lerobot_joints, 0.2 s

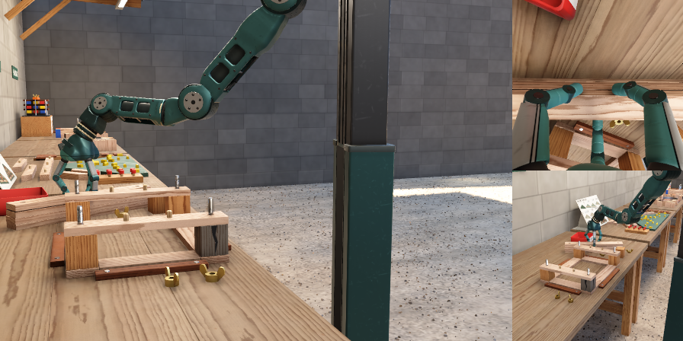R joints 13 35 60 23 -61 144, 621 -86 60, 0 1 -100, -95 -31 0, 60, tips 0 -35 151, 29 17 151, -40 23 153. Torso joints 783. Base. Camera 173 1365 306, -2 -99 -13, -100 2 0
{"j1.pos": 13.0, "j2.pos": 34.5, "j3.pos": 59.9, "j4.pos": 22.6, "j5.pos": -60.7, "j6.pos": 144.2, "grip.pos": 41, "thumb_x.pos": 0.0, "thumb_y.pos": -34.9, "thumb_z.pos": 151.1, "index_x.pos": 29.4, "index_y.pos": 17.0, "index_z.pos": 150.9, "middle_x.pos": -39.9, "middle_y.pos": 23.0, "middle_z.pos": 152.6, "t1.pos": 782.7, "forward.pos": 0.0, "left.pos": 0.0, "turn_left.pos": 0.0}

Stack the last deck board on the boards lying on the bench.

{"j1.pos": 12.9, "j2.pos": 34.5, "j3.pos": 59.2, "j4.pos": 22.8, "j5.pos": -59.9, "j6.pos": 143.7, "grip.pos": 31, "thumb_x.pos": 0.0, "thumb_y.pos": -28.4, "thumb_z.pos": 149.3, "index_x.pos": 19.8, "index_y.pos": 11.9, "index_z.pos": 148.0, "middle_x.pos": -19.5, "middle_y.pos": 11.2, "middle_z.pos": 147.3, "t1.pos": 782.7, "forward.pos": 0.2, "left.pos": 0.0, "turn_left.pos": 0.0}
